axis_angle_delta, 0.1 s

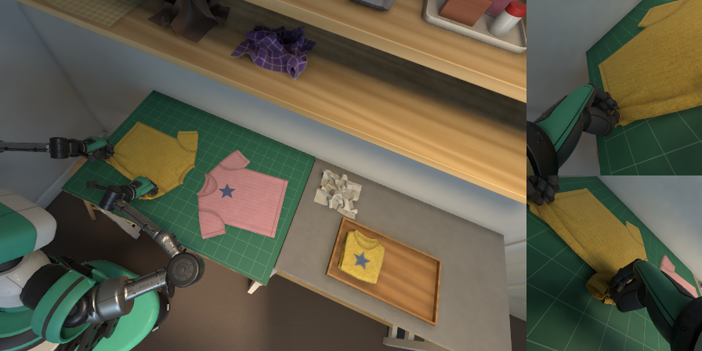R 502 -97 14, 1 0 -100, 100 4 1, 0, tips 15 48 118, 21 58 124, 4 58 123, -12 58 122, -28 60 109. L 575 134 14, 1 -2 -100, -100 -5 -1, 0, tips 18 -49 118, 21 -60 124, 4 -56 123, -12 -59 122, -27 -61 109. Base. Camera 249 -604 1007, 48 10 -87, 40 -91 12

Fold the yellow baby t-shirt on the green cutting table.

right position: 0.4 0.1 -0.4; rotation: -0.12 0.99 -0.02 0.3; thumb: 0.3 1.8 -0.9; index: -0.1 -1.6 -0.6; middle: 0.0 -0.5 -0.1; ring: 0.0 -0.3 0.0; little: 0.0 -0.2 0.0
left position: 0.4 0.0 -0.4; rotation: 0.29 0.94 0.16 0.4; thumb: 0.2 -1.8 -0.9; index: -0.1 1.7 -0.6; middle: 0.1 0.6 -0.2; ring: 0.0 0.3 0.0; little: 0.0 0.3 0.0
base: 0.0 0.0 0.0
